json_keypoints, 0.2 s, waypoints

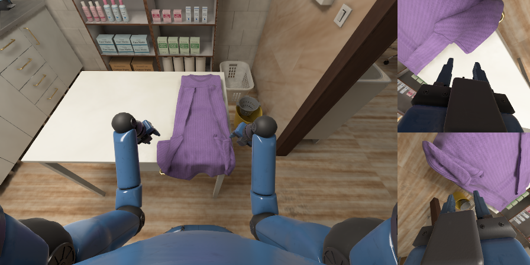R 514 -175 944, 38 18 -91, 49 79 36, 46. L 535 217 927, 35 -17 -92, -53 78 -34, 48. Base. Head 0 55. Camera 103 0 1582, 57 0 -82, 0 -100 0
{"right": {"points": [468.5, -196.8, 1052.6, 498.0, -201.4, 931.8, 530.3, -149.5, 955.5]}, "left": {"points": [493.3, 237.2, 1037.0, 517.4, 243.4, 914.8, 553.3, 190.1, 938.3]}, "base": [0.0, 0.0, 0.000], "head": [-0.002, 0.960]}

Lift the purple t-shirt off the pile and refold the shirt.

{"right": {"points": [485.3, -184.8, 1049.1, 509.0, -194.2, 927.4, 538.2, -138.6, 946.4]}, "left": {"points": [511.1, 231.3, 1030.1, 529.3, 242.9, 907.2, 562.8, 186.2, 925.9]}, "base": [-0.2, 0.0, 0.000]}
